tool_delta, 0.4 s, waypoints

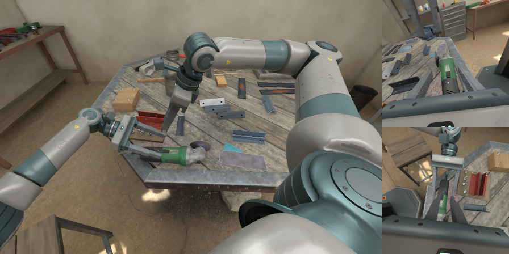R -82 386 422, -41 91 5, 7 -2 100, 30. L -117 503 419, 89 45 -4, -11 11 -99, 83. Base. Head -39 44. Camera 600, 0 70 72, 100 0 0

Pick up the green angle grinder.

R502497520500501505496 L496498506501500500500 B500500500
